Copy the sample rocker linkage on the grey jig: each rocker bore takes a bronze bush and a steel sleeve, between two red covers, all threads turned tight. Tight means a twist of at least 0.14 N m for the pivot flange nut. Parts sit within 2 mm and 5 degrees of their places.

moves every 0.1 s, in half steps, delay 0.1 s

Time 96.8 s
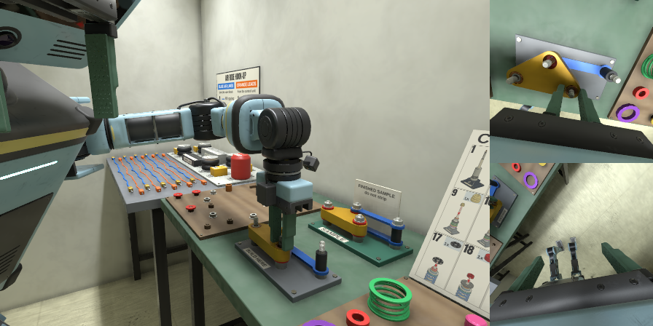C513 R466506306500600500492501400110e436481240 L516569376501600499549499413031e475516441

hold
L500492500
L500480500
L502468504500500500497
L502460514
L504464537e489478525
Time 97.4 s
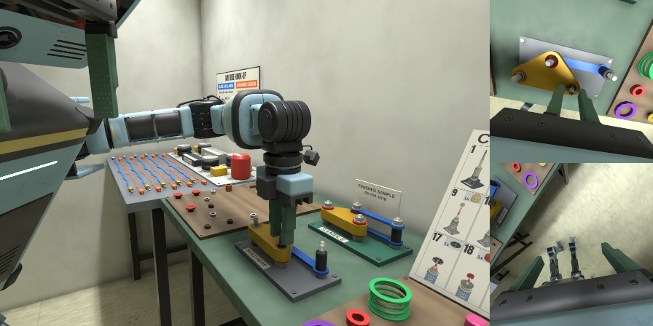C513 R466506306500600501492501400110e436481240 L516565376501600500549499413027e475515441

L506478567e480484548
L509490592
L510498604
L511500608
L511500608
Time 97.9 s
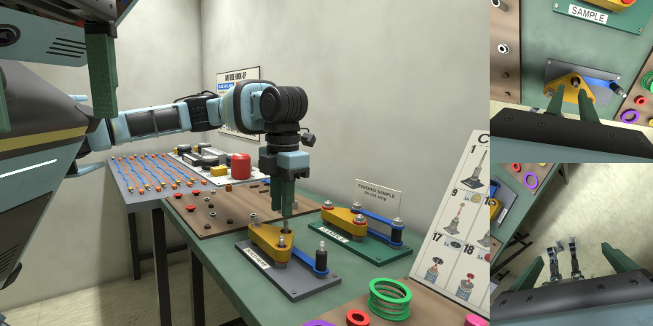C513 R466506306500600501492501400110e436481240 L518559395501600499549499413027e469512455

L511500608e463502558
L511500608e463498552
L511502608
L511506606
L510518598
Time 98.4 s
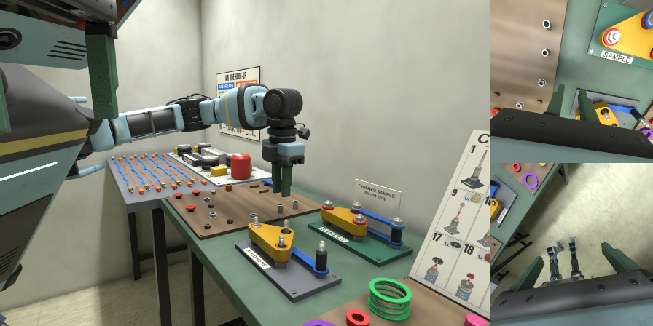C513 R466506306500600501492501400110e436482240 L521559425501600499548499413027e459514470

L506532579
L505538555
L503534527
L501524508e496502503
hold
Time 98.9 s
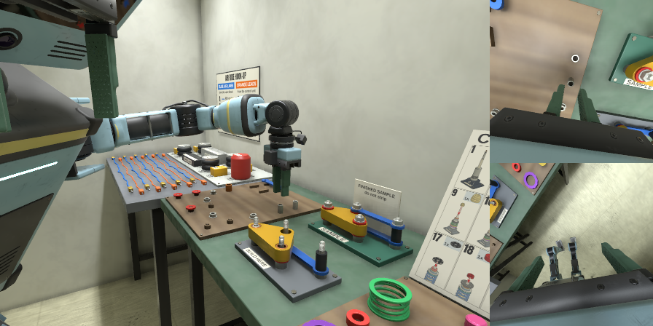C513 R466506306501600501492501400110e436482240 L523567444501600499549499413027e453519477

L500502500
hold
hold
L500508498
L500518498
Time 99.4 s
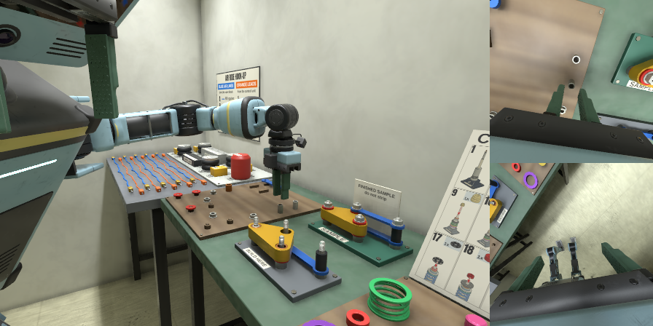C513 R466506306500600500492501400110e436481240 L523568444501600500549499413027e453518477

L500528500
L500532500
L500522500
L500510500
hold
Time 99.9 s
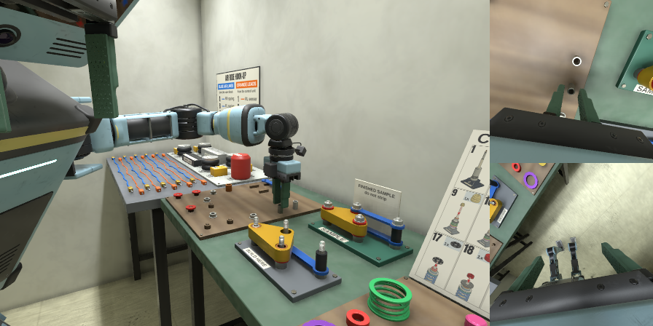C513 R466506306500600500492501400110e436481240 L523575444501600500549499413027e453521477

hold
L500500500500500500473
hold
hold
hold
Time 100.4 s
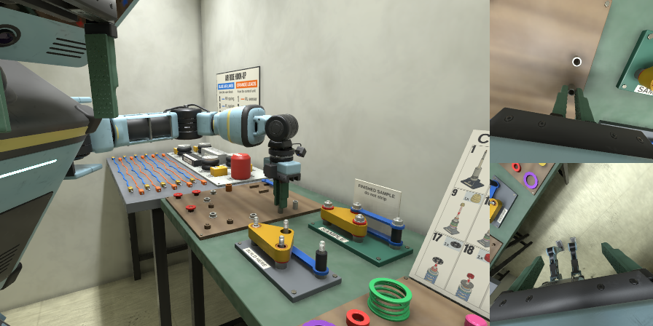C513 R466506306500600500492501400110e436481240 L523575444501600500549499413015e453521477

hold
hold
L500488500
L500472498
L499446492
L498430482
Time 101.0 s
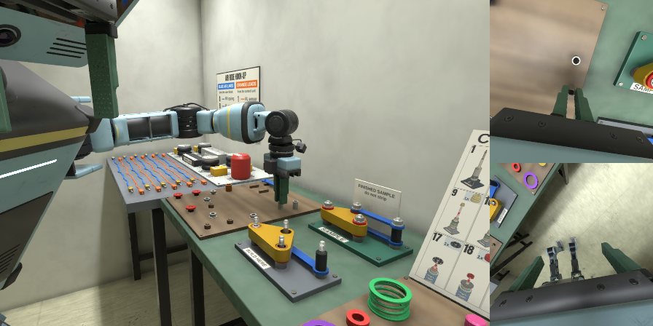C513 R466506306500600500492501400110e436481240 L523571443501600500549499413014e453520477

L497428461e514466484
L495440441
L494462419
L491482404500500502500
Re500500502 L488492396e534488456
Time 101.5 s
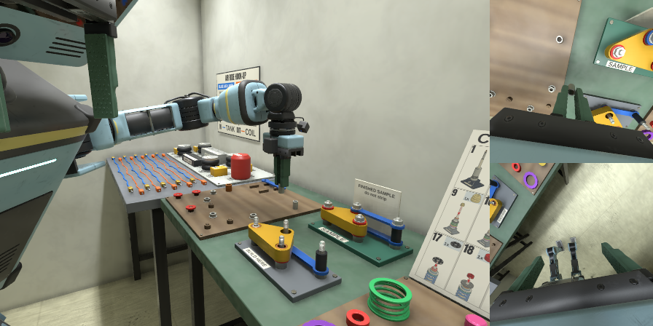C513 R466506306500600500492500400110e436481240 L521556428501600500549499413014e457513472

L489498394e536488450
L489500392e535492448
L489500392e535492442
L491500394
L491500394
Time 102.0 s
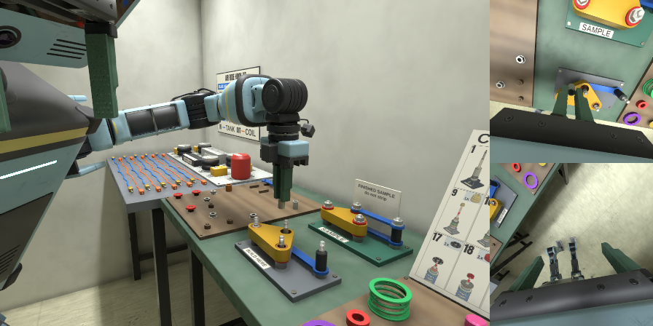C513 R466506306500600500492500400110e436481240 L518555399500600500548500413014e467511458

L490504402
L492506416
L495510441
L496512467
L499510488e500500496
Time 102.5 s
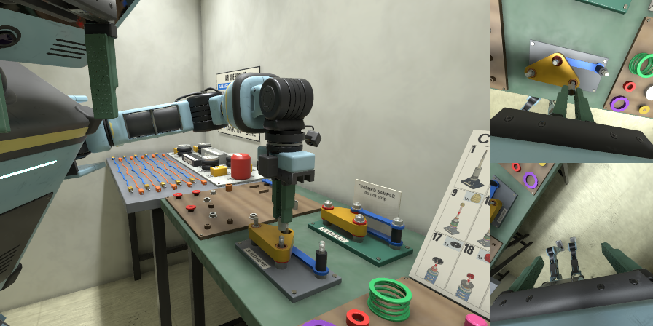C513 R466506306500600500492501400110e436481240 L516557377500600500548500413014e474511441

Le500496498
L500500500
hold
hold
L500500502
L500504502
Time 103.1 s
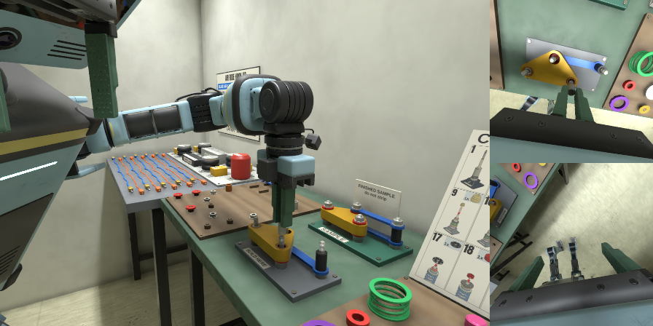C513 R466506306501600501492501400110e436481240 L516558376500600499548499413014e475511440

L500510500
L500514500
L500516500
L500516500
L500516500
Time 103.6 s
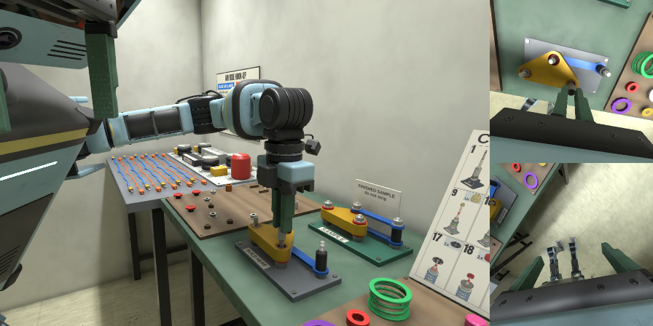C513 R466506306500600500492501400110e436481240 L516561376500600499549499413014e475512441

L500516500
L500514500
L500514500
L500518500
L500522500
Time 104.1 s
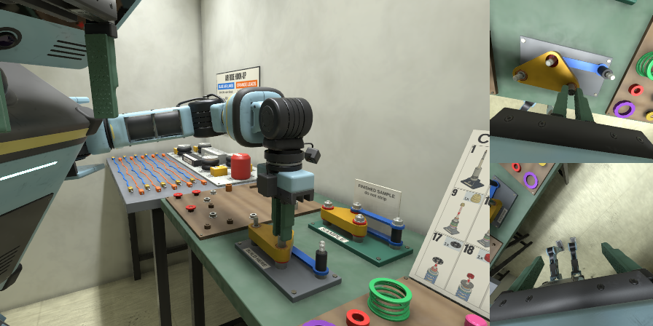C513 R466506306500600500492501400110e436481240 L516565376500600499549499413014e475514441

L500518500
L500510500
L500504500
hold
hold
L500500500500500500510
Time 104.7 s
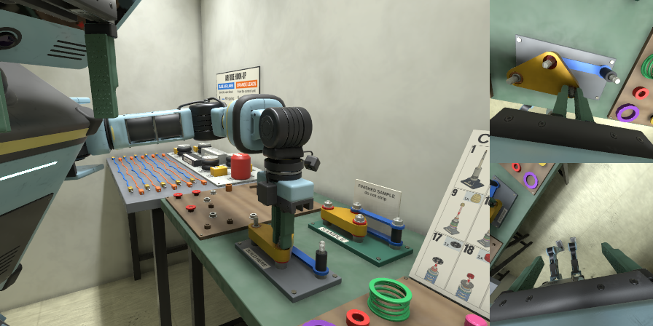C513 R466506306500600501492501400110e436481240 L516568376500600499549499413014e475516441

L500500500500500500509
hold
hold
L500492500
L500480500
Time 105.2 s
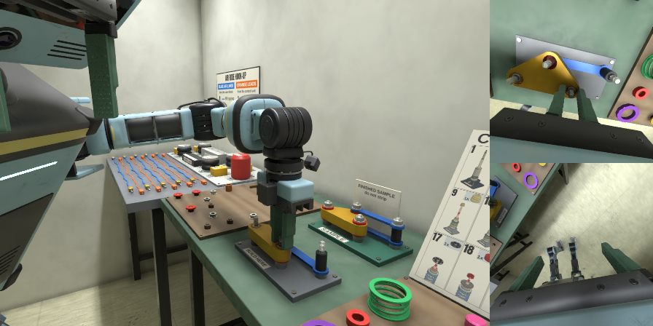C513 R466506306500600500492501400110e436481240 L516568376500600499549499413023e475516441

L497468506500500500511
L494460517e492476515
L489464543e483474538
L481480574
L472492597500500500500
